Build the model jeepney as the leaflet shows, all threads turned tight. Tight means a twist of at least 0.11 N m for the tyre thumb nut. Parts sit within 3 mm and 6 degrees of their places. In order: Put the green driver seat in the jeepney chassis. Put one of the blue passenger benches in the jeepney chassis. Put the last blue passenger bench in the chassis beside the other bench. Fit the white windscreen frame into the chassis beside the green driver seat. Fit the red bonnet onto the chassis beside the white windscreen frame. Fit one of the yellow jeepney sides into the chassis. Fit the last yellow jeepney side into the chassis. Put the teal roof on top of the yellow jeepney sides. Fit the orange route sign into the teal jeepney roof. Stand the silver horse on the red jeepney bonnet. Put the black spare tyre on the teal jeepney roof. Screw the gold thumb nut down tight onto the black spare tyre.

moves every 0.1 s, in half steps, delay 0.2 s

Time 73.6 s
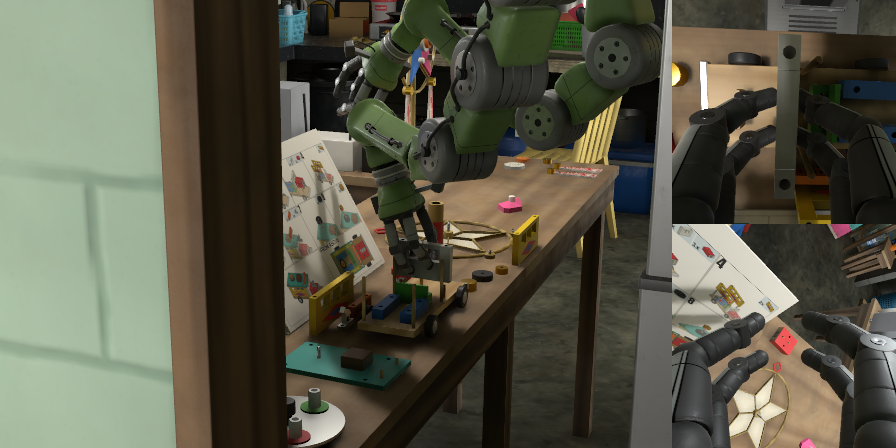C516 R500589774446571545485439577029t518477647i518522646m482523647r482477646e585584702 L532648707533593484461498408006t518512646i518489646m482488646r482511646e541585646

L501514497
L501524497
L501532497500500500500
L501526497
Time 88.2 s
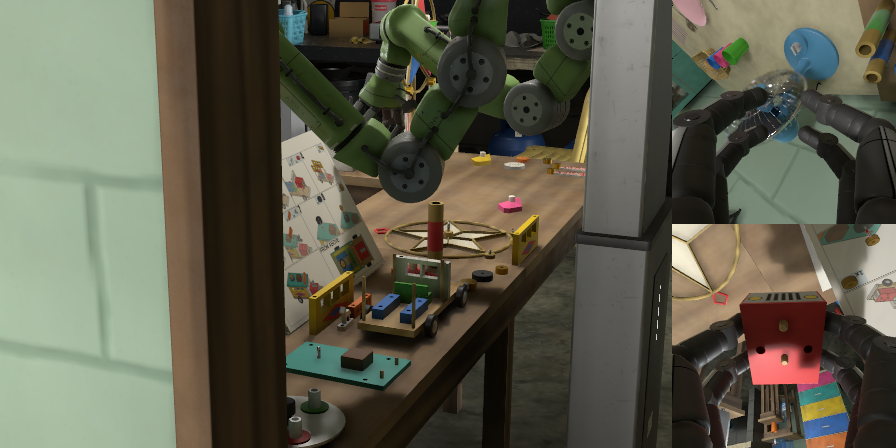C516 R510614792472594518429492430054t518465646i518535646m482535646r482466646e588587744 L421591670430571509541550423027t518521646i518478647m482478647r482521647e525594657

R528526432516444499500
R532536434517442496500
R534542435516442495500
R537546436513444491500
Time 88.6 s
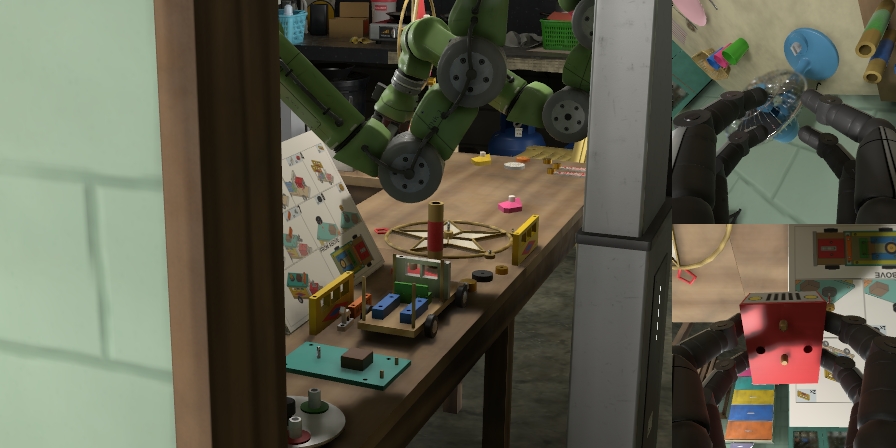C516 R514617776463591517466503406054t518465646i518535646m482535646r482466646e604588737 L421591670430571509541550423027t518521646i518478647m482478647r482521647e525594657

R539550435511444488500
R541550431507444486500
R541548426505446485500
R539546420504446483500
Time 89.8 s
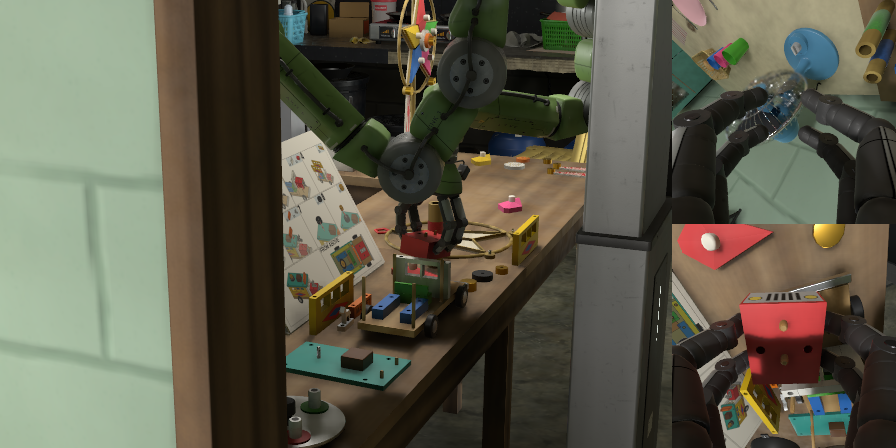C516 R537646724490599497582506443054t518465646i518535646m482535646r482466646e612589756 L421590670430571509541550423027t518521646i518478647m482478647r482521647e525594657

R501508480503478491500
R502504492501488494500 L503498501
hold
hold
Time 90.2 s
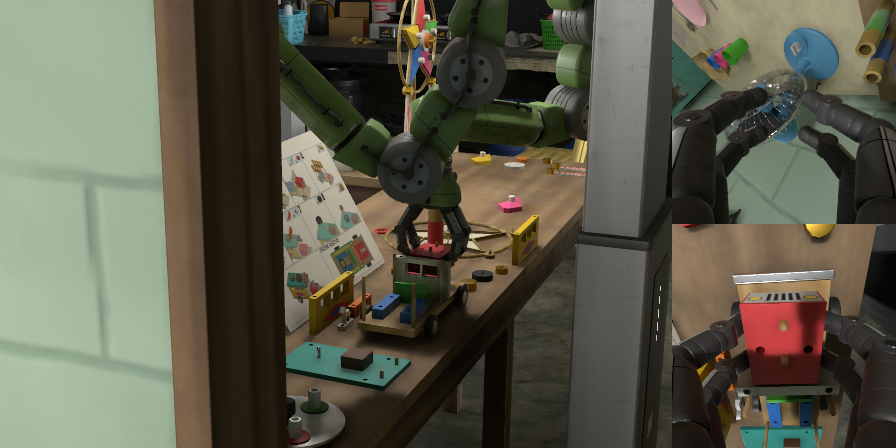C516 R537648718500600500592500460054t518465646i518535646m482535646r482466646e605591754 L421591670430571509541550423027t518521646i518478647m482478647r482521647e525594657

hold
hold
R499504498
R499508498500502500500
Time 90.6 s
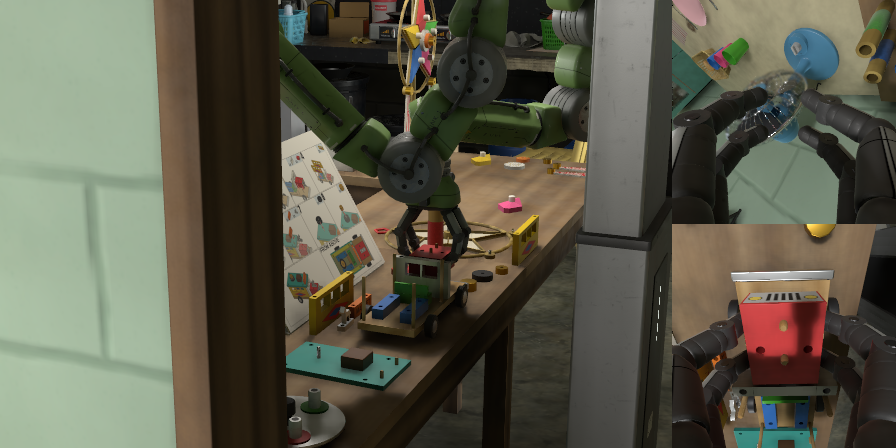C516 R537648718500600500592500460054t518465646i518535646m482535646r482466646e605591754 L421591670430571509541550423027t518521646i518478647m482478647r482521647e525594657

R499510498
R502514499
R503526501
R504540500
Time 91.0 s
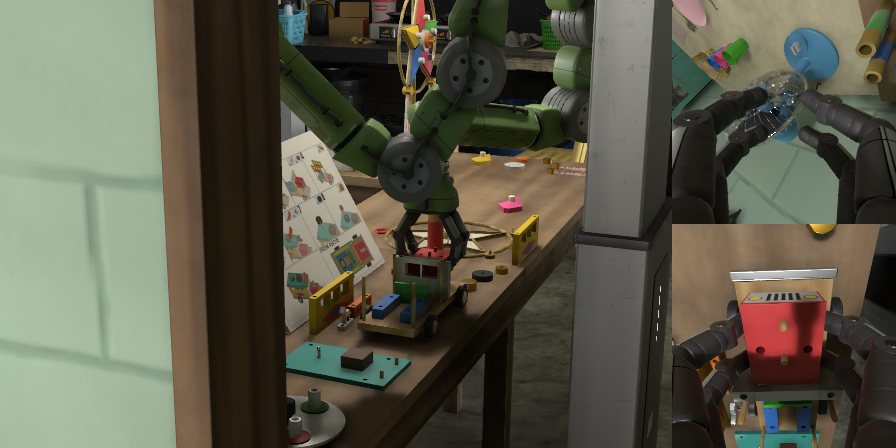C516 R537650717500600500591500459053t518466646i518535646m482535646r482466646e605591754 L421591670430571509541550423027t518521646i518478647m482478647r482521647e525594657

R506542501502500499500t500524493i500464488m500464488r500535488
R506538506
hold
hold
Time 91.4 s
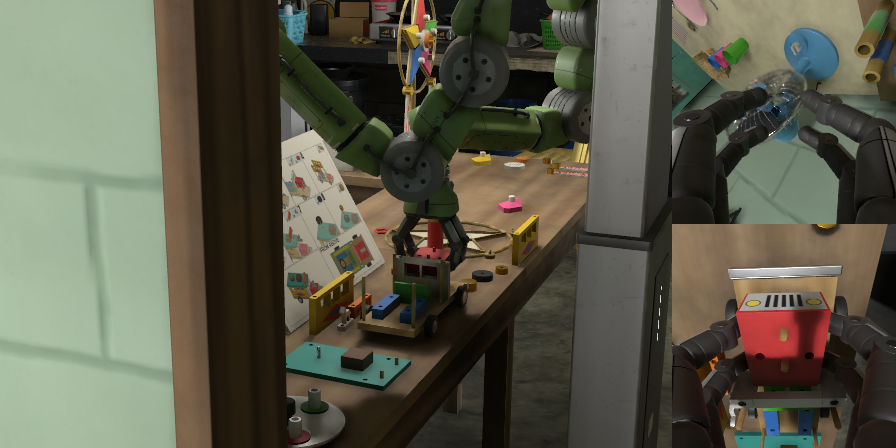C516 R536652717499600500591501459053t519466646i518535645m482535645r482466645e604592753 L422590670430570509540550423027t518521646i518478647m482478647r482521647e525594657

R508534505
hold
R508532505
R508518505
R508502505
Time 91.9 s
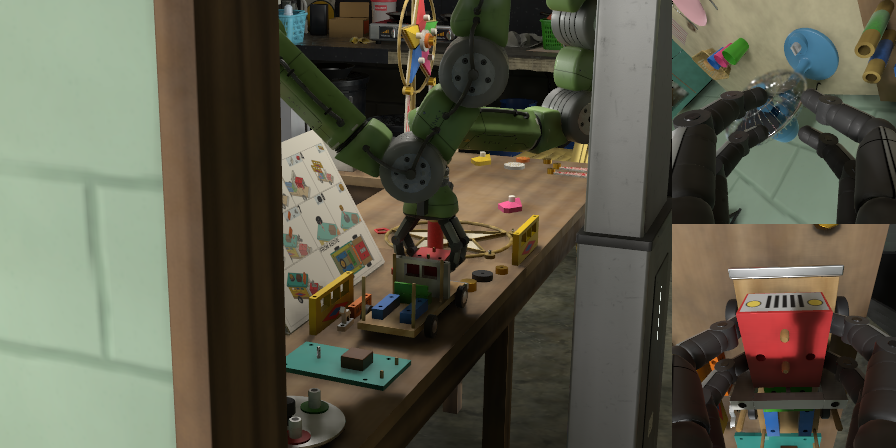C516 R536652717499600500591501460053t519467646i518536645m482536645r482467645e604592753 L422590670430571509541550423027t518521646i518478647m482478647r482521647e525594657

R507488503
R504476502
R503478501
hold
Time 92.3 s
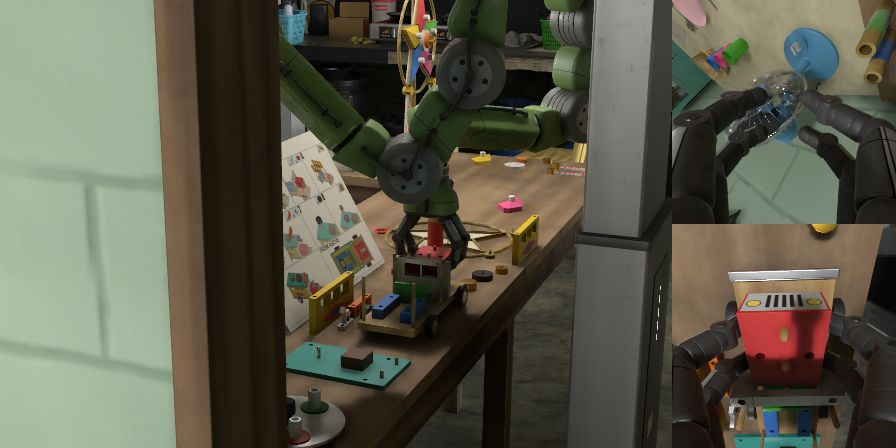C516 R537650717500600500591500459053t518466646i518536645m482536645r482466645e604591754 L421591670430571509541550423027t518521646i518478647m482478647r482521647e525594657

hold
hold
hold
hold
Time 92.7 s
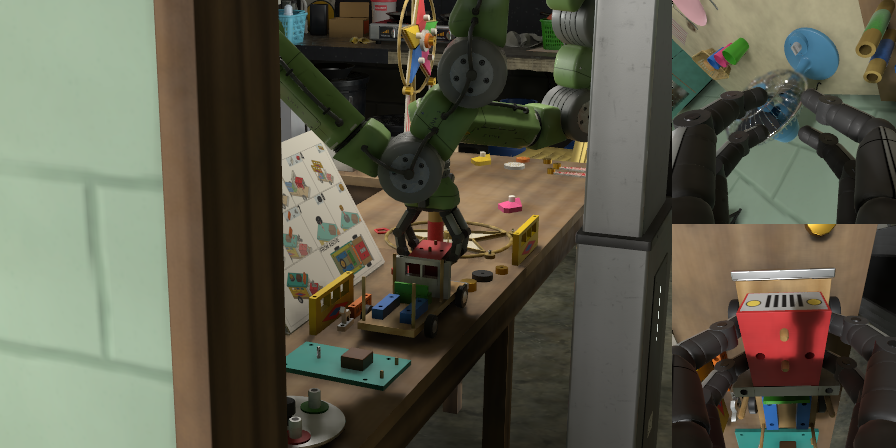C516 R537649717500600500591500459053t518466646i518536645m482536645r482466645e604591754 L421590670430571509541550423027t518521646i518478647m482478647r482521647e525594657

hold
hold
hold
R503506501491498504500
R502512503481498507500
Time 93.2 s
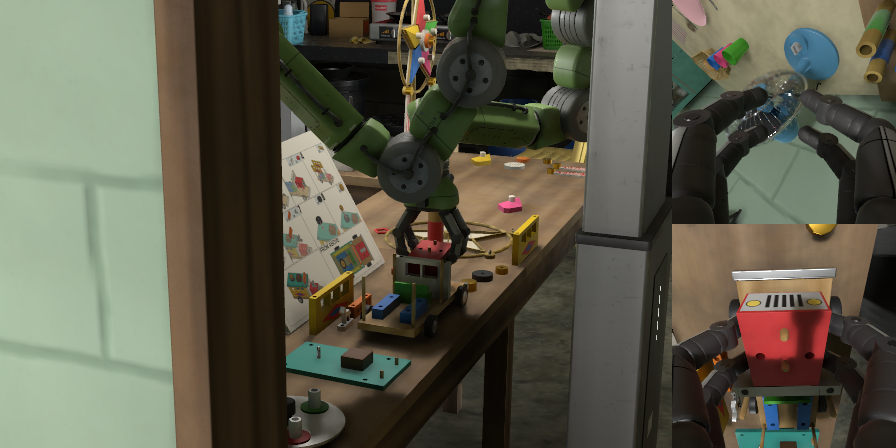C516 R537649717500600500591500459053t518466646i518536645m482536645r482466645e604591754 L421591670430571509541550423027t518521646i518478647m482478647r482521647e525594657

R502512503485500507500
R503508501493500504500
R503508501
R503514501
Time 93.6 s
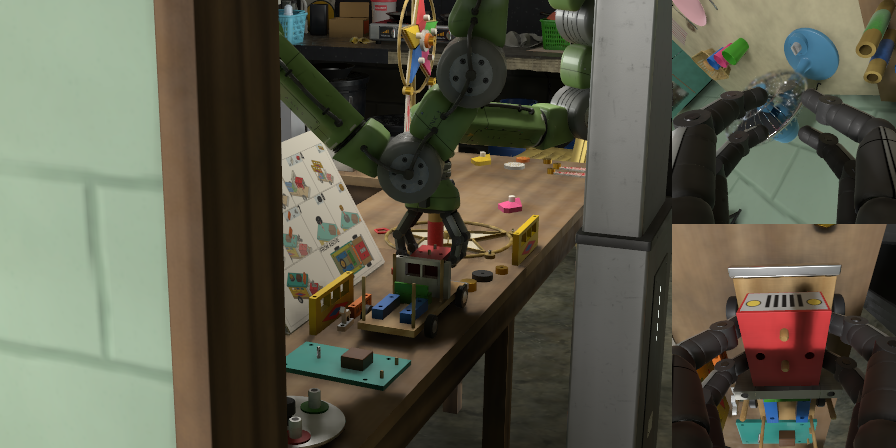C516 R537651718497600491592500460053t518466646i518536645m482536645r482466645e609591754 L421591670430571509541550423027t518521646i518478647m482478647r482521647e525594657

R502526499
R502534499
R502526499
R502512499
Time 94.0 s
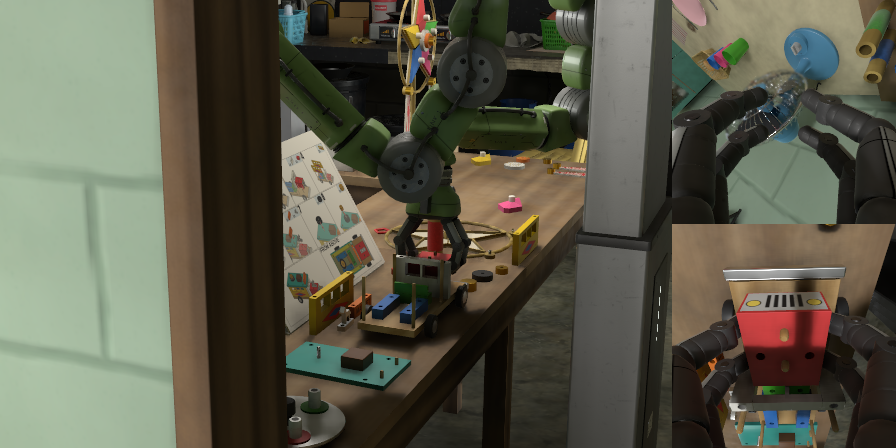C516 R537655718496599490592500460053t518466646i518536645m482536645r482466645e610591754 L421591670430571509541550423027t518521646i518478647m482478647r482521647e525594657

hold
hold
hold
R503504501t500518496i500471493m500471493r500527493
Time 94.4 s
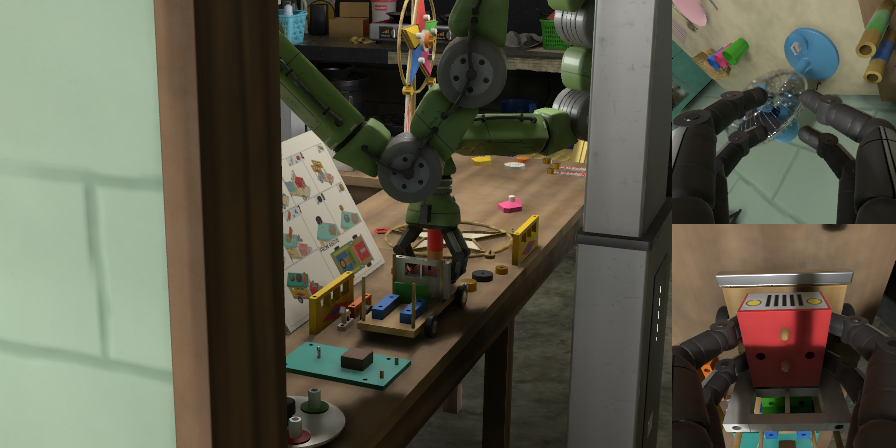C516 R537658718496599490592500460054t519466646i518536645m482536645r482466645e610592754 L421590671430571509541550423027t518521646i518478647m482478647r482521647e525594657

Rt500506499i500490499m500490499r500510499
Rt500499500i500501500m500500501r500500501
Rt500499500i500501500m500501500r500499500
Rt500498500i500501500m500501500r500499500
Rt500498500i500502500m500502500r500498500
Rt500494500i500505500m500505500r500494500
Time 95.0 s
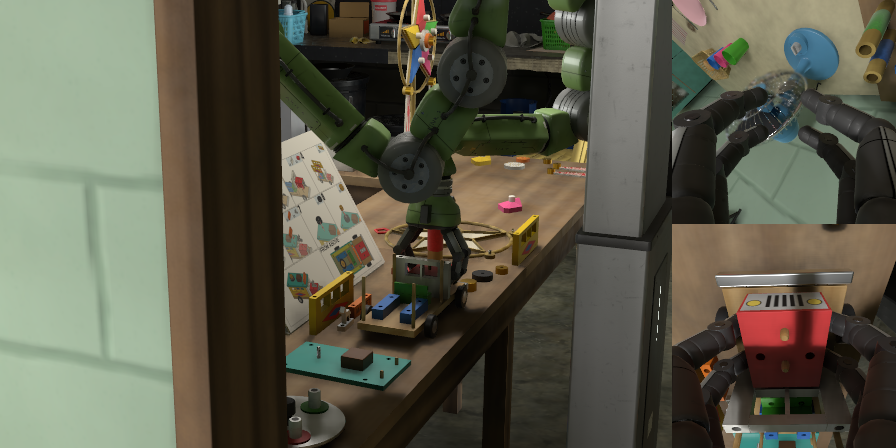C516 R537658718496599490592500460058t519464646i518538646m482538646r482464646e610592754 L421591670430571509541550423027t518521646i518478647m482478647r482521647e525594657

R502498499t500493500i500507500m500507500r500491500
R502488499i500505500m500505500r500494500
R503478501i500502501
R503464501
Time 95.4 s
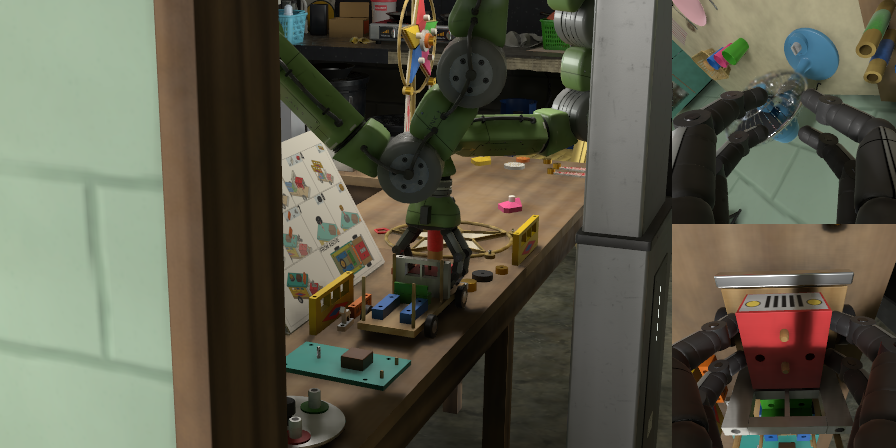C516 R537657717496599490592500460071t519457646i518544646m482544646r482457646e610592754 L421591670430571509541550423027t518521646i518478647m482478647r482521647e525594657

R502452499r500500501
R502452499
R502460499
R503478501
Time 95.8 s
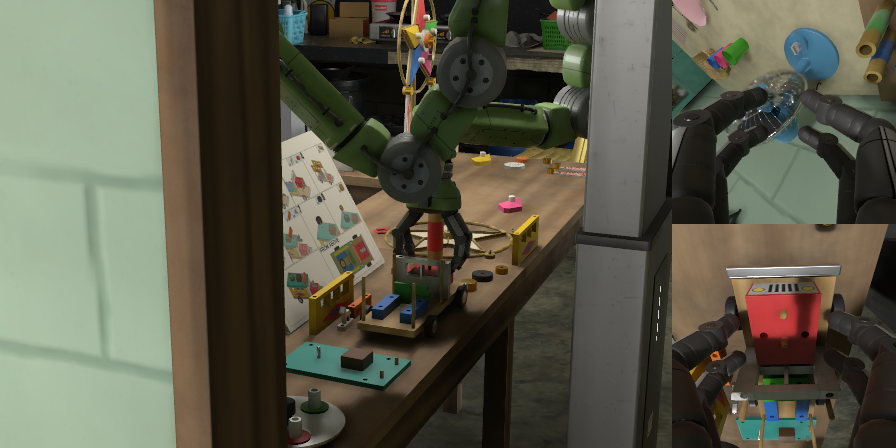C516 R537649718496599490592500460072t519456646i518544647m482544646r482456646e610591754 L421591670430571509541550423027t518521646i518478647m482478647r482521647e525594657

hold
hold
hold
R495492518499510503500t500506501i500494500m500494501r500505500
R486484538499522506500t500512501i500489500m500488501r500511500
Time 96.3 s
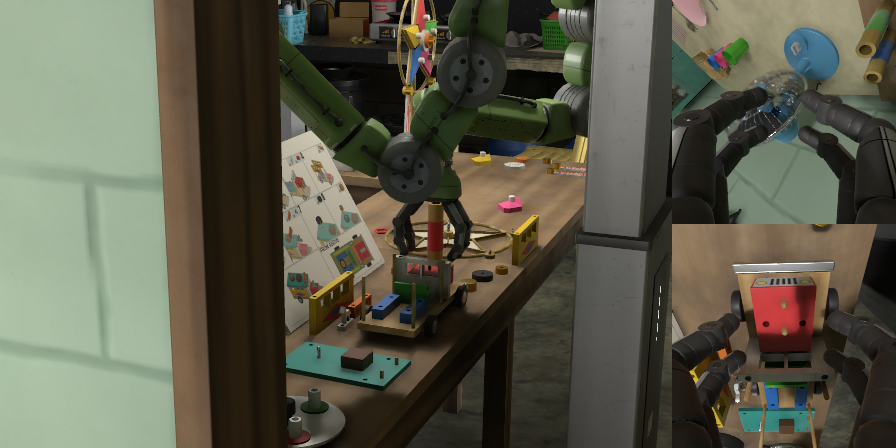C516 R537646718496599490592500460072t519456646i518544647m482544646r482456647e610590754 L421591670430571509541550423027t518521646i518478647m482478647r482521647e525594657

R480478553501532509500t500512501i500488500m500488501r500512500
R474474567501540513500t500512500i500488500m500488500r500512500
R467472578504546517500t500513500i500488500m500487500r500512500
R465470587505550518500t500512500i500488500m500487500r500513500
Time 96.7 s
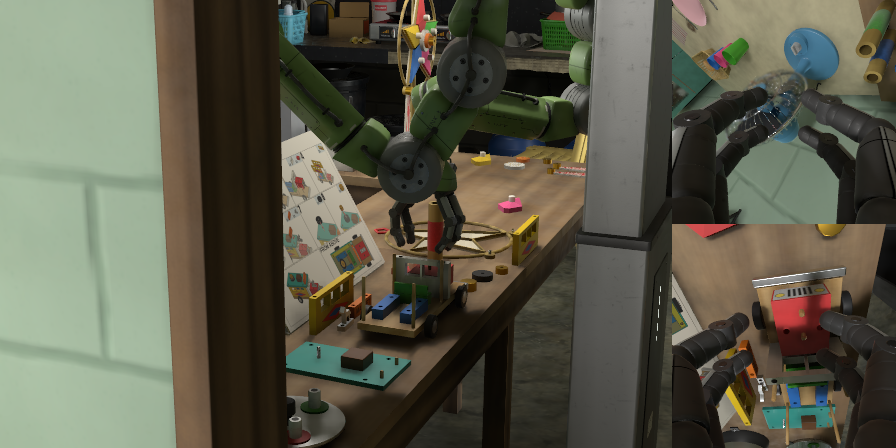C516 R533642727489599491583504444050t519468647i518534647m482534647r482466647e614589750 L421591670430571509541550423027t518521646i518478647m482478647r482521647e525594657

R464468592506554520500t500506500i500495500m500494500r500506500
R466470595510556522500t500503500i500495500m500495500r500506500
R470474598511556524500t500504499i500495499m500495499r500505499
R475476597510554522500t500501500i500497500m500498500r500503500
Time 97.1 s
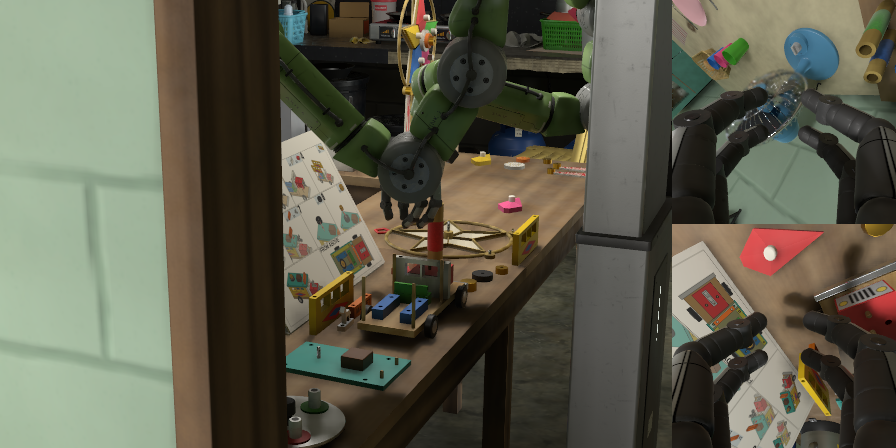C516 R526636744476597499558514420027t519480647i518523647m482522647r482478647e616588744 L421591670430571509541550423027t518521646i518478647m482478647r482521647e525594657

R480478598510554522500r500501500
R486480600510556522500t500499500
R494482601507556522500
R498484601504556521500
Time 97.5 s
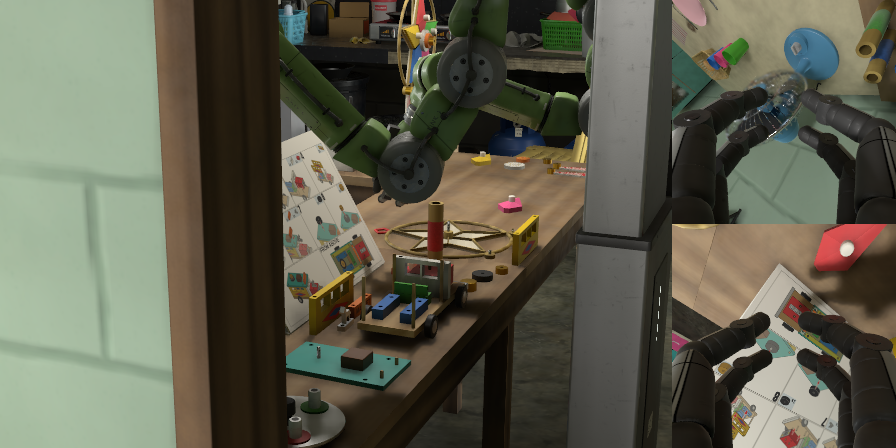C516 R519631766464592518518526405023t519481647i518520647m482519647r482481647e615589738 L421591670430571509541550423027t518521646i518478647m482478647r482521647e525594657

R506486601503556519500
R512488599502556518500
R516486599499556517500e460516497
R522486597496556517500e456516505
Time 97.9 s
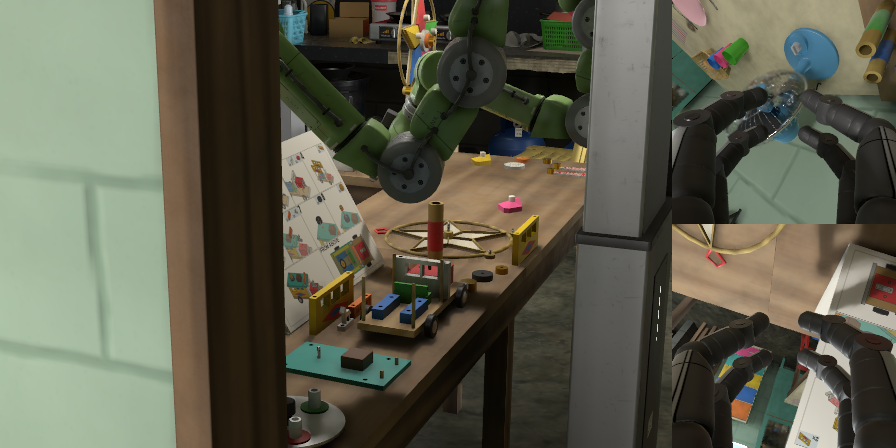C516 R519627792463585538468527409023t519481647i518520647m482520647r482481647e608591733 L421591670430571509541550423027t518521646i518478647m482478647r482521647e525594657

R531488596494556516500
R536488593492556517500
R543488589492558517500
R550492585491558515500
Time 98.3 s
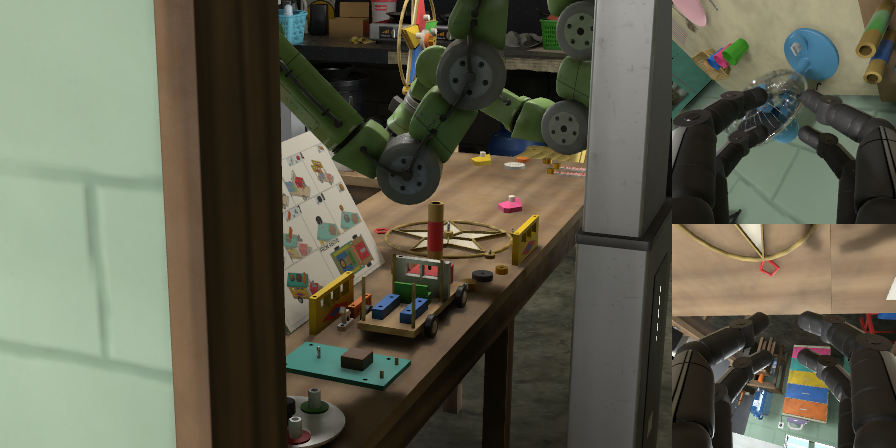C516 R524624813470582548431517430023t519481647i518520647m482520647r482481647e598593735 L421591671430571509541550423027t518521646i518478647m482478647r482521647e524594657

R559494581490556518500
R567498578489556519500
R572502575489556519500
R574506571490554521500
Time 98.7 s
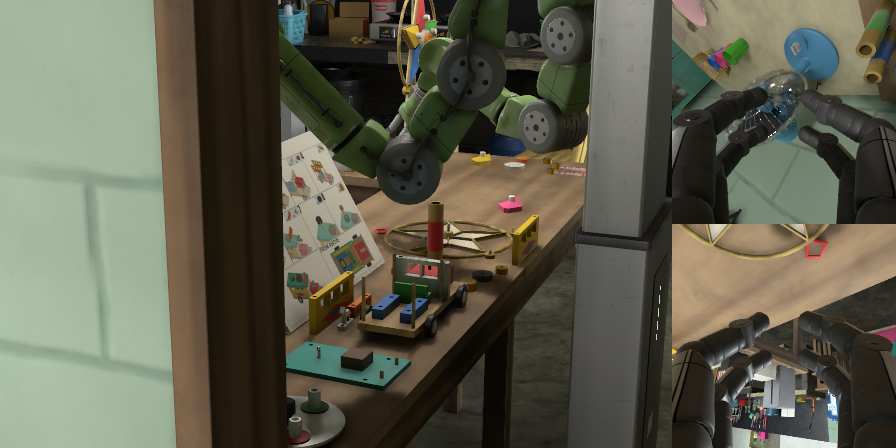C516 R534623830480583552409503459023t519481647i518520647m482520647r482481647e592593739 L421591670430571509541550423027t518521646i518478647m482478647r482521647e525594657

R576508566490552521500
R574508559490550521500
R567508552491544520500
R556506542495536518500
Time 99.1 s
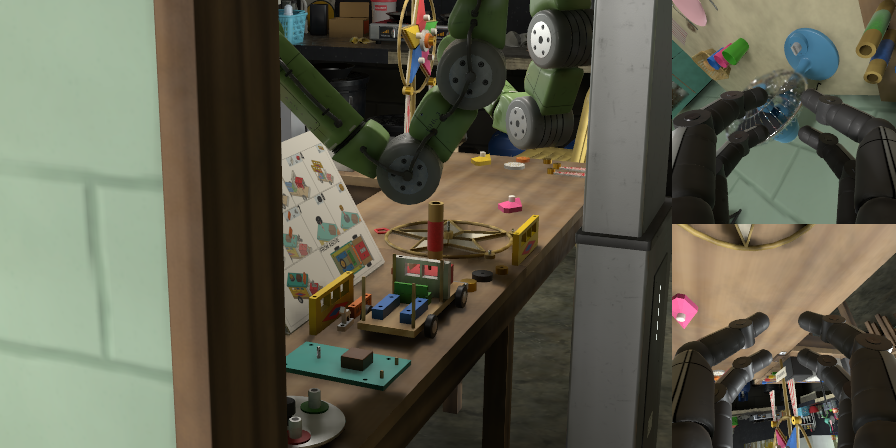C516 R550624846487585551401486499023t519481647i518520647m482520647r482481647e587593746 L421591671430571509541550423027t518521646i518478647m482478647r482521647e525594657

R542504532496528512500
R531504523497520509500
R518502512499510506500
R507500503
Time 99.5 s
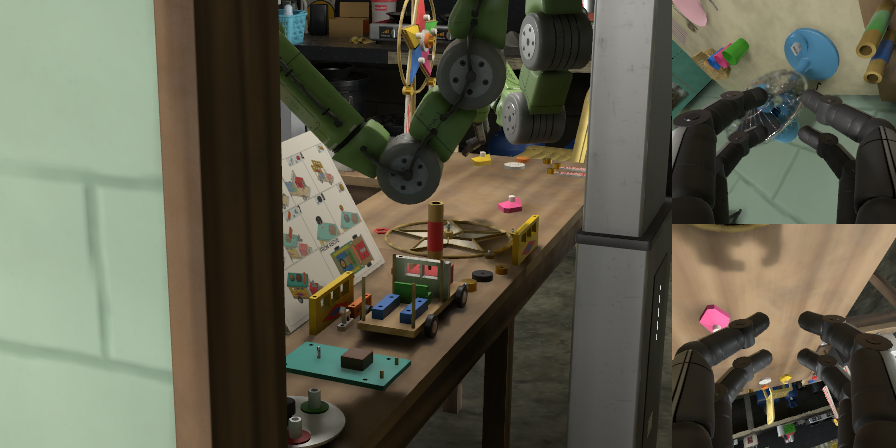C516 R564626856490587549408473530023t519481647i518520647m482520647r482481647e586592753 L421590671430571509541550423027t518521646i518478647m482478647r482521647e525594657

hold
hold
hold
hold
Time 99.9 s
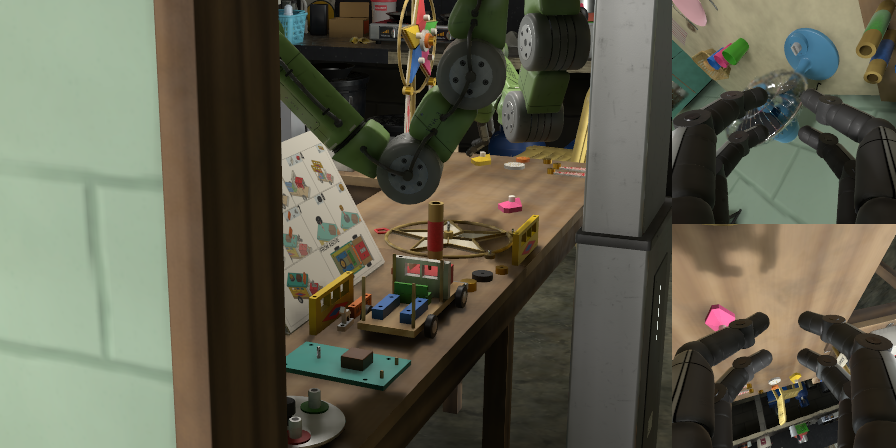C516 R565626858490587549410471532023t519481647i518520647m482520647r482481647e586592754 L421591671430571509541550423027t518521646i518478647m482478647r482521647e525594657

hold
R502498496
hold
R502498499
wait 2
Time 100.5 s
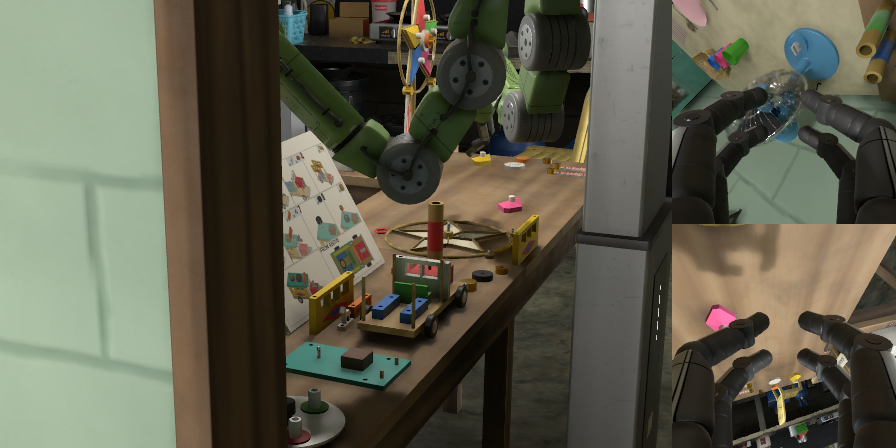C516 R565626857490587549410472532023t519481647i518520647m482520647r482481647e586592754 L421591671430571509541550423027t518521646i518478647m482478647r482521647e525594657

B498502500
B492508500
B483517500
B474527500
B467534500
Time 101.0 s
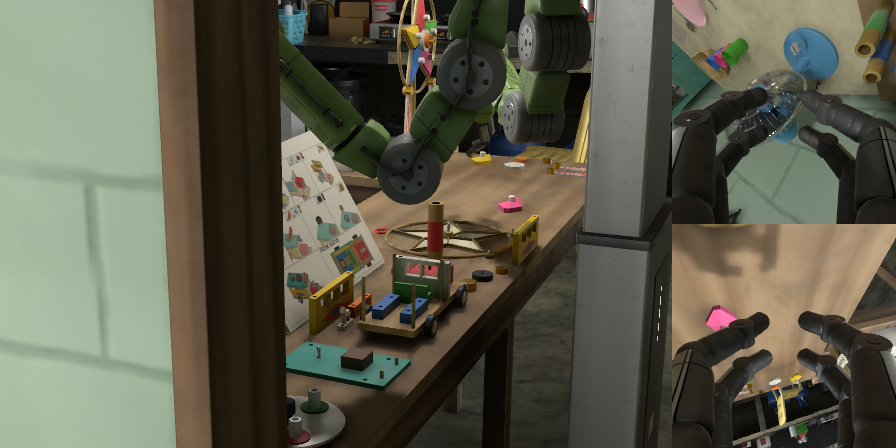C516 R565627856490587549410472532023t519481647i518520647m482520647r482481647e586592752 L421591670430571508541549423027t518521646i518478647m482478647r482521647e525594655

B461539500
B457543500
B456545500
B457544500
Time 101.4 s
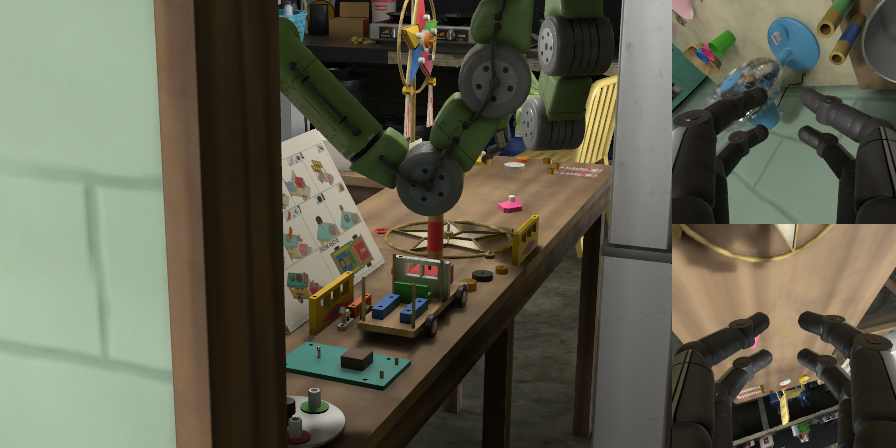C516 R573626837490587549410472532023t519481647i518520647m482520647r482481647e594592733 L429590650430571508541550423027t518521646i518478647m482478647r482521647e533595637

B460541500
B464537500
B469532500
B476524500
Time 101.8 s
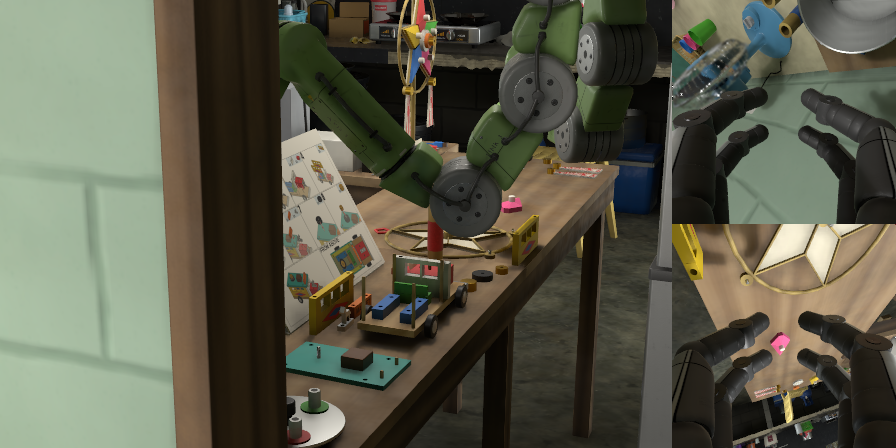C516 R584626809490586549410471532023t519481647i518520647m482520647r482481647e605592703 L440590622430571509541550423027t518521646i518478647m482478647r482521647e544594606

B485515500
B494507500
hold
hold
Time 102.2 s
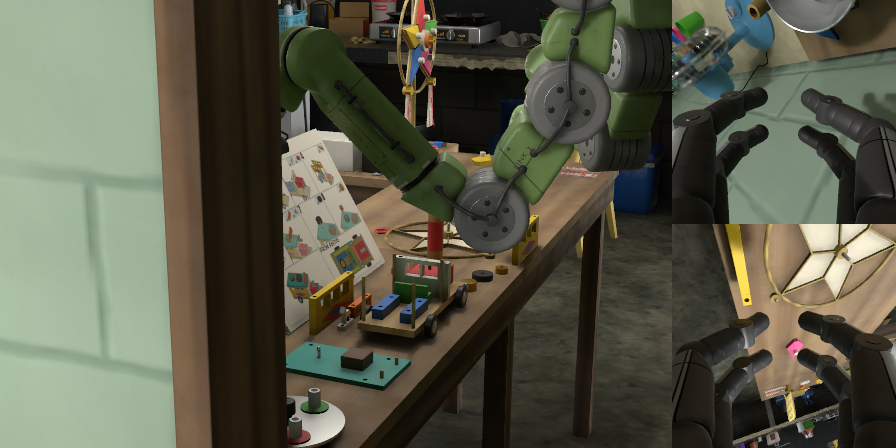C516 R589625796490586550410471532023t519481647i518520647m482520647r482481647e609592694 L445590609430570509540550424027t518521646i518478647m482478647r482521647e548594597

hold
hold
hold
hold
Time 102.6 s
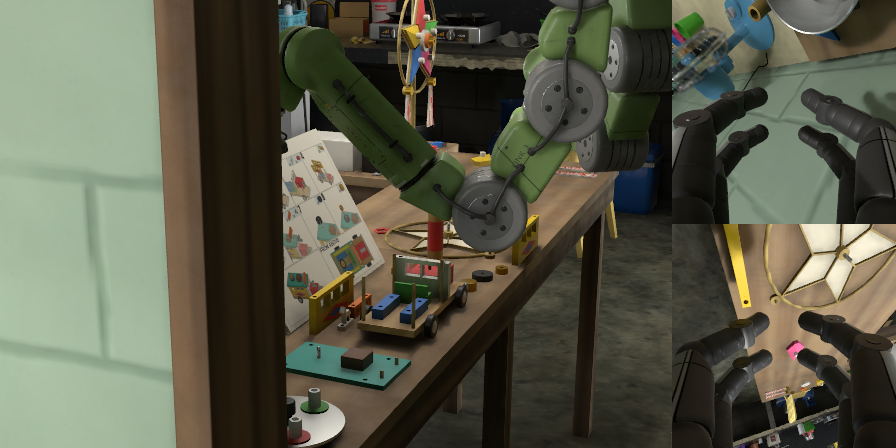C516 R588627798490587549410472532023t519481647i518520647m482520647r482481647e609592693 L444591611430571508541549423027t518521646i518478647m482478647r482521647e548594597

hold
hold
hold
R505514490497500499500
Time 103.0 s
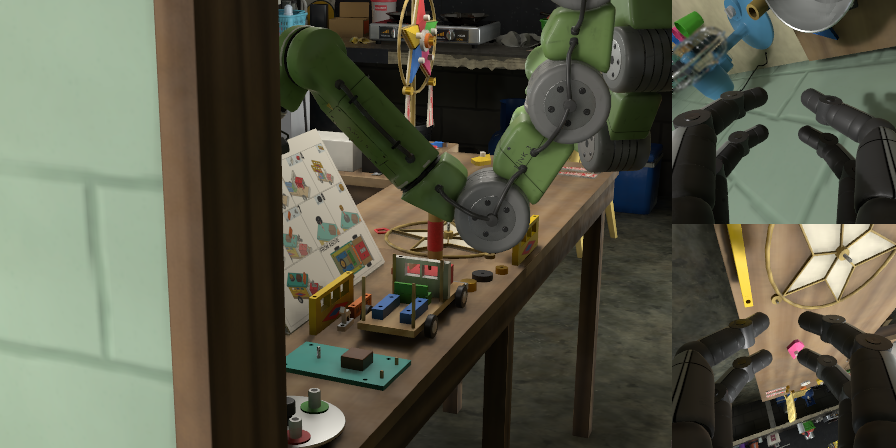C516 R588626796490586549410471532023t519481647i518520647m482520647r482481647e609592693 L445590610430571509541550423027t518521646i518478647m482478647r482521647e548594596

R511530476492500498500
R512544474482500497500
R509552477473500496500
R506552487467500493500
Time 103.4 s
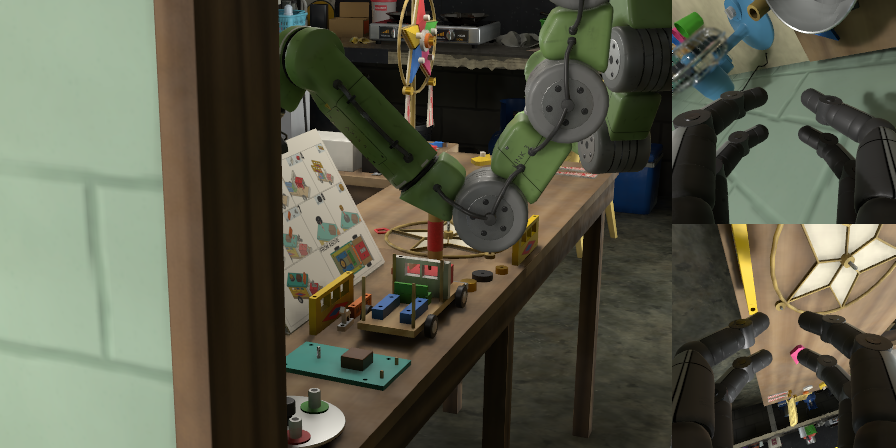C516 R589631794491589545409474533023t519481647i518520647m482520647r482481647e609593692 L444591610430571509541550423027t518521646i518478647m482478647r482521647e548594597

R503548493464500492500
R502540499464500492500
R503536501465500494500
R503528501471500495500
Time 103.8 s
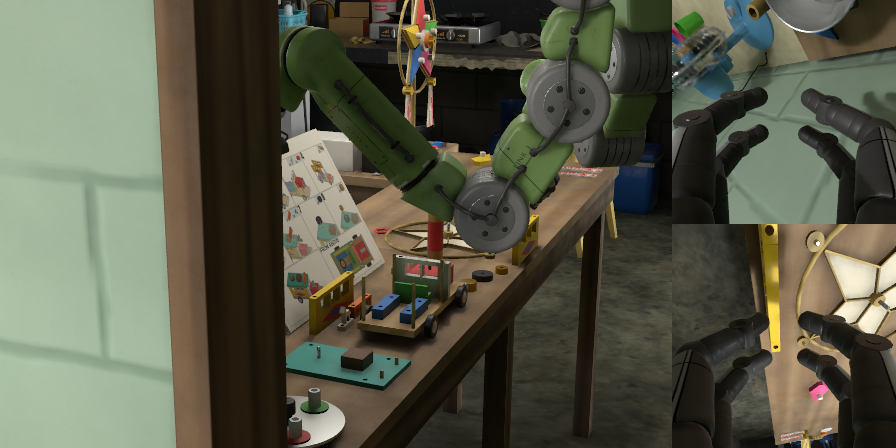C516 R590641790495597525409486538023t519481647i518520647m482520647r482481647e608591700 L444591610430571509541550423027t518521646i518478647m482478647r482521647e548594597

R502520499476500496500
R502510499486502497500
R502502499
R501498497500500500500
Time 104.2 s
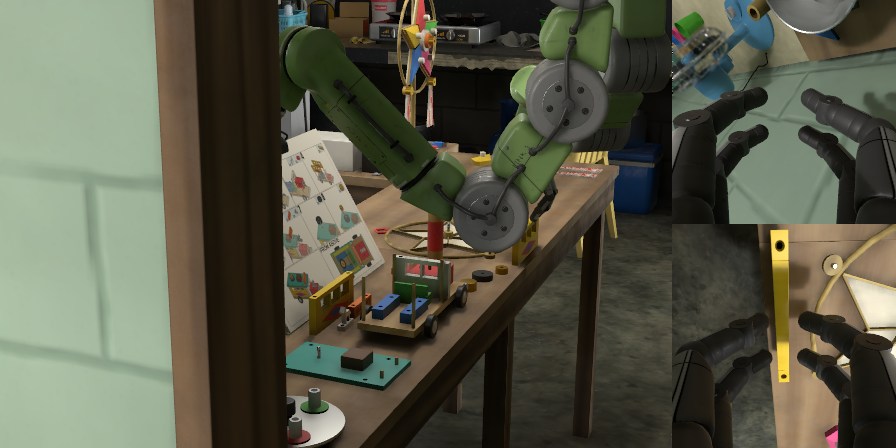C516 R591649790499600502408499540023t519481647i518520647m482520647r482481647e605588713 L444591610430571509541550423027t518521646i518478647m482478647r482521647e548594596

hold
R501502497
R500520496
R498538494
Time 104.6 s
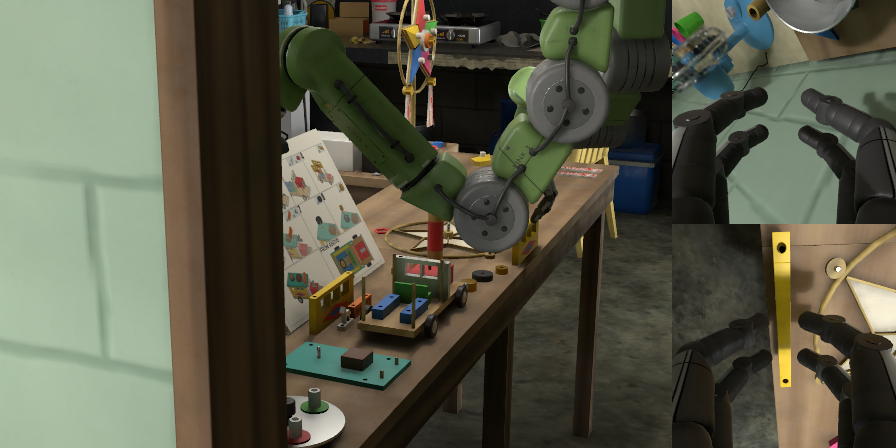C516 R591649790500600500408500540023t519481647i518520647m482520647r482481647e605587715 L444590610430571509541550423027t518521646i518478647m482478647r482521647e548594596

R500548496500498500500
R501546497
R501534497
R502522496
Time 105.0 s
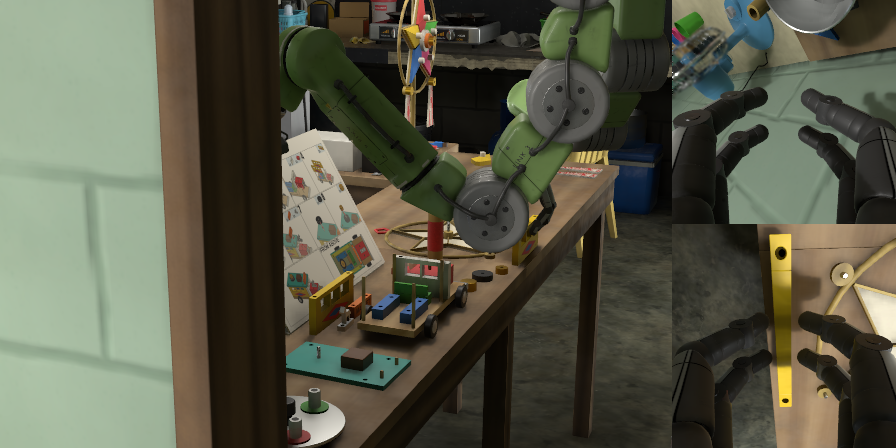C516 R590658789500600499408500539023t519481647i518520647m482520647r482481647e605589715 L444591610430571509541550423027t518521646i518478647m482478647r482521647e548594597

R501508497
hold
R502498499
hold
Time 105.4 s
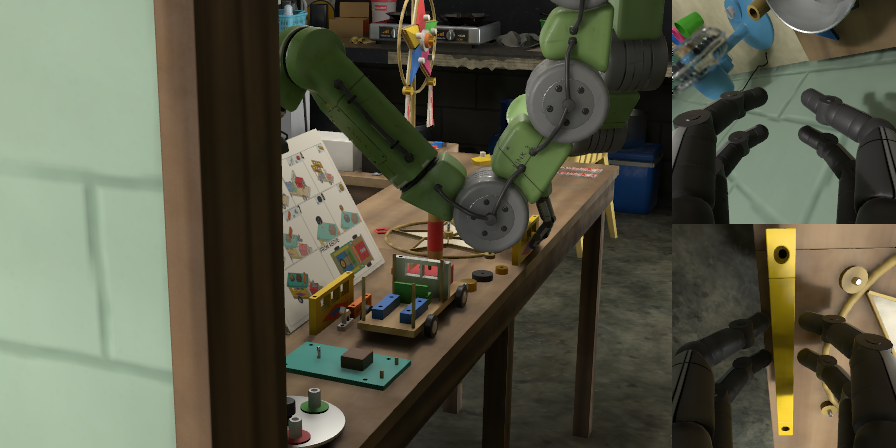C516 R590662789500600499408500539023t519481647i518520647m482520647r482481647e605589714 L444590610430571509541550423027t518521646i518478647m482478647r482521647e548594596

Rt500503500i500497500m500496500r500503500
Rt500505500i500495500m500494500r500506500
R502498499501502502500t500505500i500495500
Rt500505500i500495500m500494500r500506500
R502498499t500505500i500495500m500494500r500506500
